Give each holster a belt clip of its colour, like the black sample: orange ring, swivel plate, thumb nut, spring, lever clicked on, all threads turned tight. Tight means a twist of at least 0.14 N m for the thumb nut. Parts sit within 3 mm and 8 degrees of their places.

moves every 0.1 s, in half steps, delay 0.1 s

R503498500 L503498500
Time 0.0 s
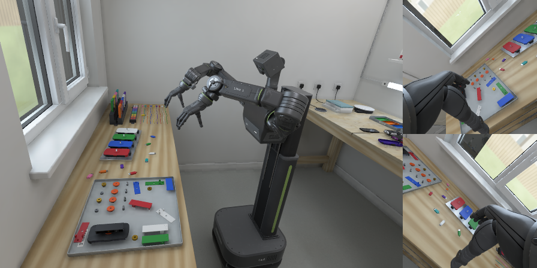C524 R475608579500600500403500476080t513490603i518589604m503590605r489590602l476588586e531564653 L501596482500600500597500524081t513510603i518411604m503410605r489410602l476412586e589557448

R503494500 L503494500
R503480500e499482498 L503480500e498482501
R503460500e499464498 L503460500e497464503
R503442500e499448498 L501442502e497448503
R503434500e499444498 L504434502e497444503
R501440502e499444498 L503440503e496444501
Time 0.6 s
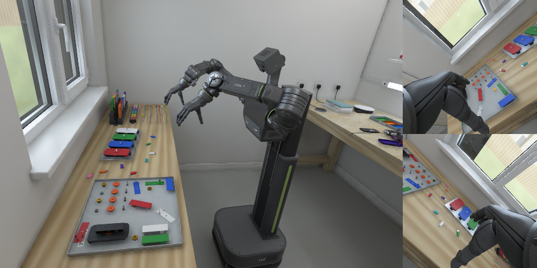C524 R475603579500600500403500476080t513490603i518589604m503590605r489590602l476588586e531559653 L501591482500600500597500524081t513510603i518411604m503410605r489410602l476412586e589553448

R501448502e499446498 L501448502e497446500
R501464502e497454500 L501464502e496454498
hold
L503492500
hold
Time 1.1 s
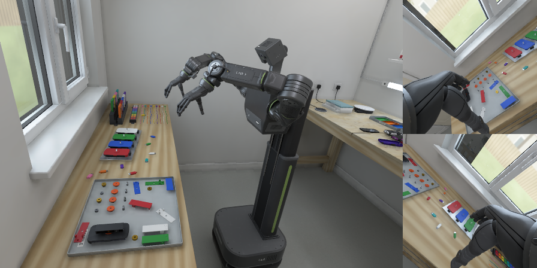C524 R475593579500600500403500476080t513490603i518589604m503590605r489590602l476588586e531549653 L501581482500600500597500524081t513510603i518411604m503410605r489410602l476412586e589543448

hold
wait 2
Rr500499500
Ri501500500m501500500r500485501l500495502
Ri502500500r501459492l503472506
Rm502500500r502448467l506450491
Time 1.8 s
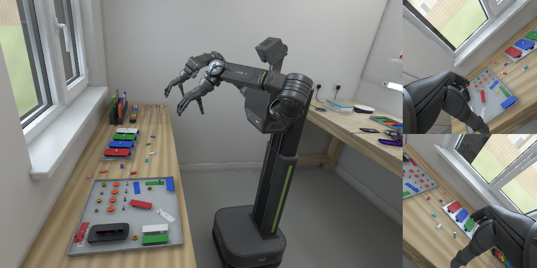C524 R475593579500600500403500476080t513490603i518589604m504590605r489585603l476586587e531549653 L501581482500600500597500524081t513510603i518411604m503410605r489410602l476412586e589542448

Rr502464457l505453466
Rr501487465l501476462
Rl501496477
Rr500500494l501501493
Rl501500497
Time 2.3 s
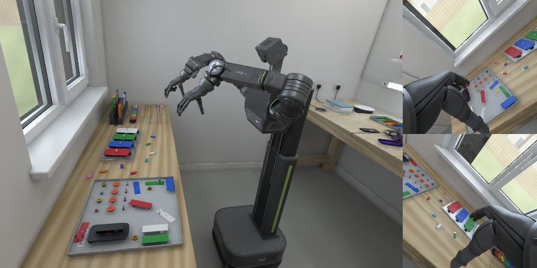C524 R475593579500600500403500476080t513489603i520589604m505590605r491534558l481532554e531549653 L501581482500600500597500524081t513510603i518411604m503410605r489410602l476412586e589542448

B504503502
B512510506
Rl500500499 B522518511
B531526516
B538532520
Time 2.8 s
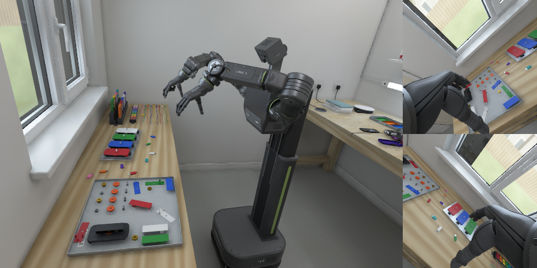C524 R472593573500600499403500475080t513489603i520589604m505590605r491534555l482532551e526549647 L499580477500600500597500526081t513510603i518411604m503410605r489410602l476412586e587542443

B544538523
B549541525
B551544526
B552544526
B551544526
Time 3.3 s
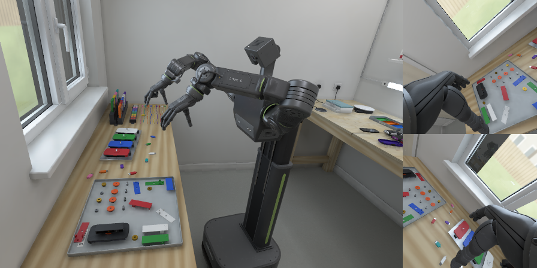C524 R453593535500600500406500467080t513489603i520589604m505590605r491534555l482532551e502549614 L489581441500600500594500534081t513510603i518411604m503410605r489410602l476412586e580542416

B548541525
B543537523
B537531519
B530525515
B521517511
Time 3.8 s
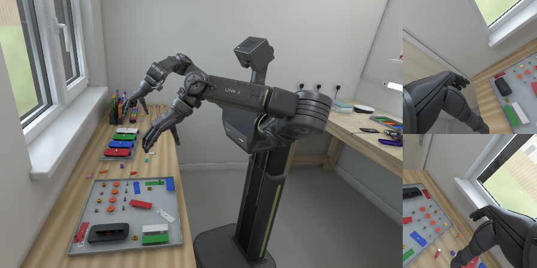C524 R439593494500600500409500459080t513489603i520589604m505590605r491534555l482532551e481549579 L482582404500600501591500541081t513510603i518411604m503410605r489410602l476412586e576542388

B511509506
hold
hold
hold
hold
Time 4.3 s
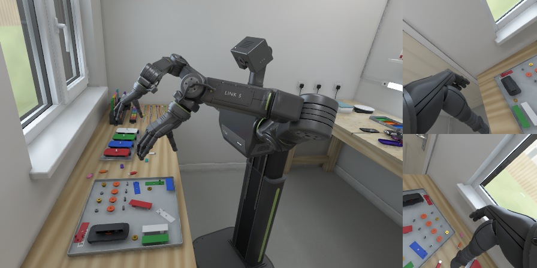C524 R436593486500600500410500457080t513489603i520589604m505590605r491534555l482532551e477549570 L482581396500600500590500543081t513510603i518411604m503410605r489410602l476412586e575542381

hold
hold
hold
hold
hold
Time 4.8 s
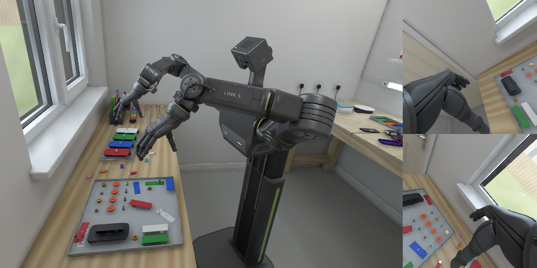C524 R436593485500600500410500457080t513489603i520589604m505590605r491534555l482532551e476549570 L481581396500600500590500543081t513510603i518411604m503410605r489410602l476412586e575542381

hold
hold
R475500490500488500500t500503501i500495501m500497500
R451502479500476500500t500508501i500489501m500492500
R435522474500470500500t500512501i500486501m500488500
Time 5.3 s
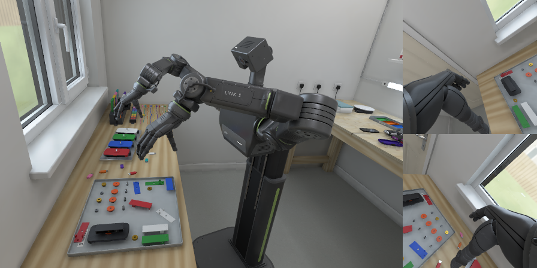C524 R435593485500600500410500456080t513490603i520587605m505589605r491534555l482532551e476549569 L481581396500600500590500543081t513510603i518411604m503410605r489410602l476412586e575542381

R438548474500470500500t500512500i500488500m500488500
R452570481498478501500t500511500i500489500m500488500
R468580488498484501500t500506500i500496500m500490500
R481584493500490503500t500507500i500496500m500495500
R488586495498492501500t500505500l500501499e485532489
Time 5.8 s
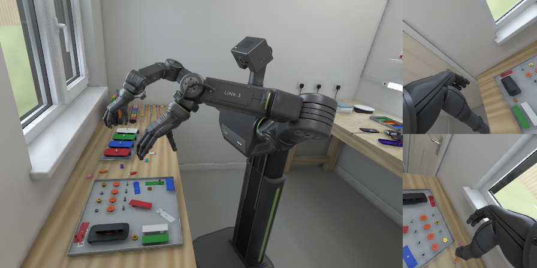C524 R424602480501600500420501440050t513507605i520569606m505571605r491534555l482532551e471556565 L481581396500600500590500543081t513510603i518411604m503410605r489410602l476412586e575542381

R492588497t501520497i500490498m500492498r500500498l501501498
R492588497500496500500t500501500i500499500m500499500r501500500l501500500
R493588498500496500500i500502500m500500501r500500501
R494586500r500500501l500500501
R497586500m500501500
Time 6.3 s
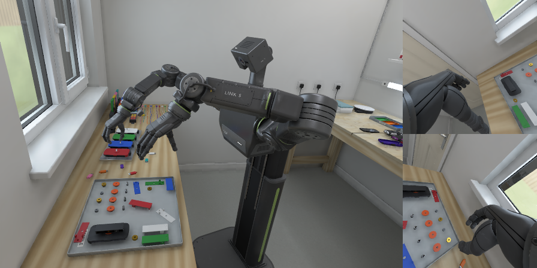C524 R421620479500600500422501437038t513515604i520565605m505567605r492534555l483533550e468562563 L481581396500600500590500543081t513510603i518411604m503410605r489410602l476412586e575543381

R497586500498498501500t500499500
R499586498
R499586498
R499586498500498500500e489534478
R500588500
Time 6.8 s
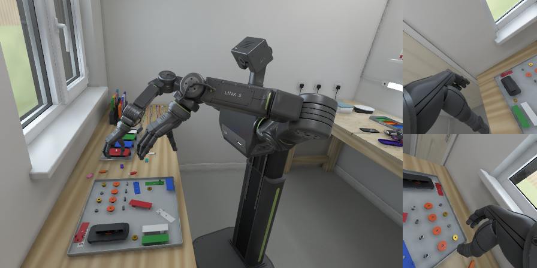C524 R420638479500600500423500436043t513512605i520567605m505567605r492534556l482533550e466571560 L481581396500600500590500543081t513510603i518411604m503410605r489410602l476412586e575543381

R500588500500498500500
R500586500
R501582502
R501576502
R501562502
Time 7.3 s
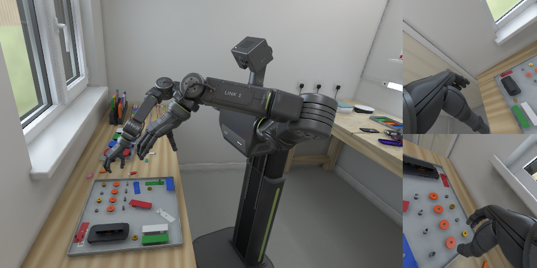C524 R420656478501600500424501435043t513512605i520567605m505567605r492534556l482533550e464579556 L481581396500600500590500543081t513510603i518411604m503410605r489410602l476412586e575542381

R503546500
R501526502
hold
hold
hold
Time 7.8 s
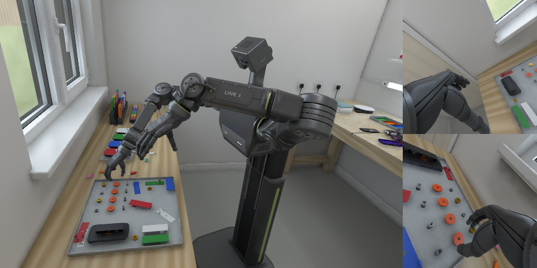C524 R420666479500600500424500435043t513512605i520567605m505567605r492534556l482533550e463584554 L481581396500600500590500543081t513510603i518411604m503410605r489410602l476412586e575542381

hold
hold
hold
R504498502
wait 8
R506506500
R508514501
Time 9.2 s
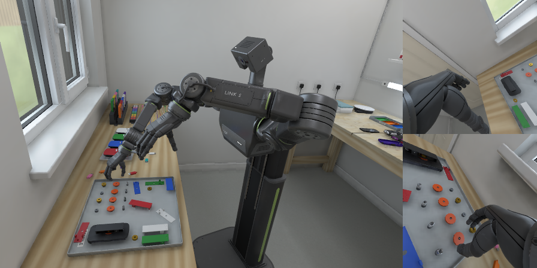C524 R420666479500600500424500435043t513512605i520567605m505567605r492534556l482533550e463584554 L481581396500600500590500543081t513510603i518411604m503410605r489410602l476412586e575542381

R508524501
R507530502
R504530502
R503526500
R503518500
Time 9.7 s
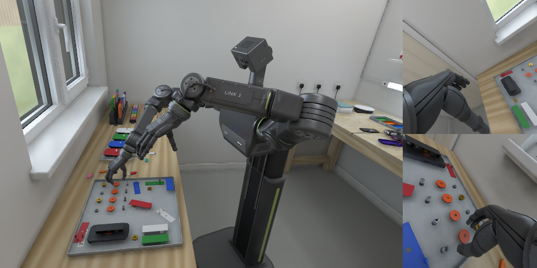C524 R421671479500600500424500435043t513512605i520567605m505567605r492534556l482533550e463588554 L481581396500600500590500543081t513510603i518411604m503410605r489410602l476412586e575542381

R503512500
hold
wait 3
R501500502
hold
R503502500
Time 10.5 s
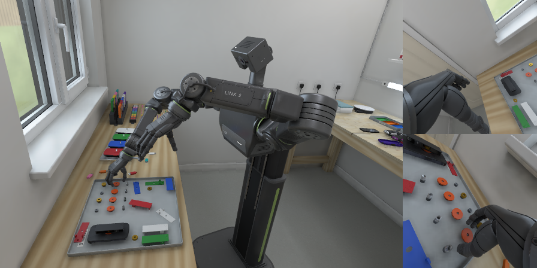C524 R421673479500600500424500435043t513512605i520567605m505567605r492534556l482533550e463589553 L481581396500600500590500543081t513510603i518411604m503410605r489410602l476412586e575542381

R503502500
R503502500
R501502502
R501502502
R501502502
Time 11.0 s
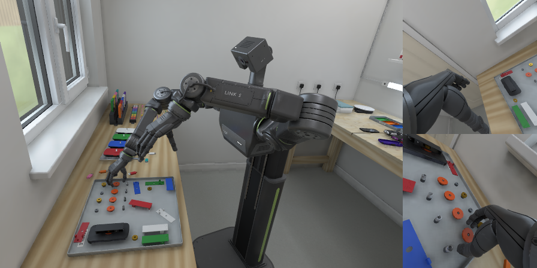C524 R421674479500600500424500435043t513512605i520567605m505567605r492534556l482533550e463590553 L481581396500600500590500543081t513510603i518411604m503410605r489410602l476412586e575542381

R503502500
R503502500
R503502500
R501504502
hold
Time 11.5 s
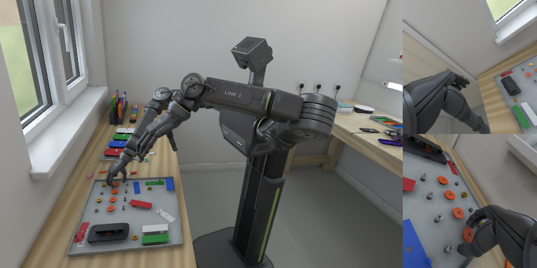C524 R421675478500600500424500435043t513512605i520567605m505567605r492534556l482533550e463590552 L481581396500600500590500543081t513510603i518411604m503410605r489410602l476412586e575542381

hold
R503502503
R504502502
R503504500
hold
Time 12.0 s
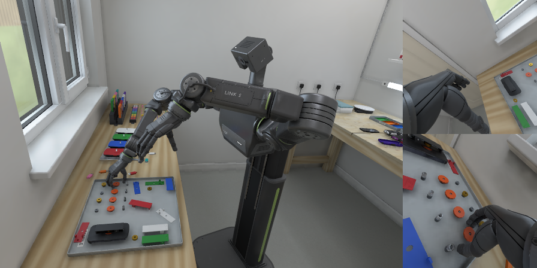C524 R421676479500600500424500435043t513512605i520567605m505567605r492534556l482533550e463591552 L481581396500600500590500543081t513510603i518411604m503410605r489410602l476412586e575542381

R501502502
R501502502
hold
R501502502
R501502502
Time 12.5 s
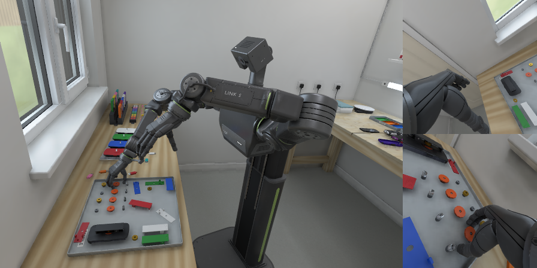C524 R421676479500600500424500435043t513512605i520567605m505567605r492534556l482533550e463591552 L481581396500600500590500543081t513510603i518411604m503410605r489410602l476412586e575542381

hold
R501502502
R501504502
hold
R501498502
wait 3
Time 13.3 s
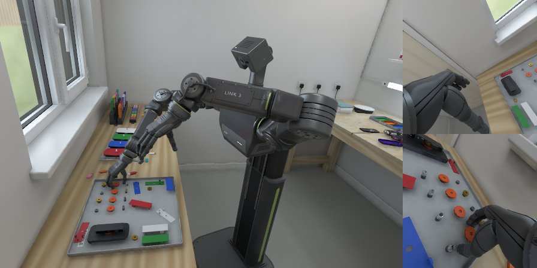C524 R421677479500600500424500435043t513511604i520567605m505567605r492534556l482533550e463592552 L481581396500600500590500543081t513510603i518411604m503410605r489410602l476412586e575542381

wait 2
R504496502
R504494502500500503500t500503500i500498500m500497500
Rt500505500i500495500m500495500
Rt500505500m500495500
Rt500505500i500495500m500495500
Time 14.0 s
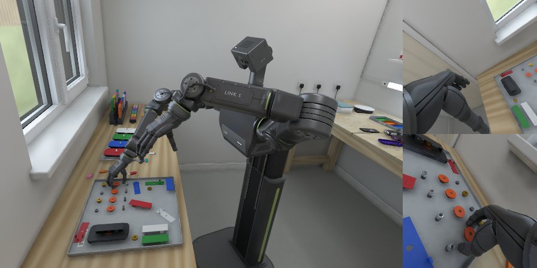C524 R421676479499600500424499435036t513515605i520563605m505564605r492534556l482533550e463592553 L481581396500600500590500543081t513510603i518411604m503410605r489410602l476412586e575542381

R503498500t500504500i500496500m499500500
Rt500504500i500496500m500501500
Rt500504500i500496500
Rt500504500i500496500
Rt500504500i500496500
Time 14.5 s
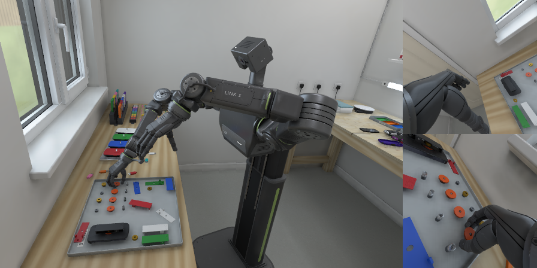C524 R421676479499600500424499435027t513521605i520557605m505564606r492534556l482533550e463592553 L481581396500600500590500543081t513510603i518411604m503410605r489410602l476412586e575542381

Rt500504500i500495500m500499500
Rt500504500i500501500
Rt500504500
Rt500504500i500502500
Rt499504500
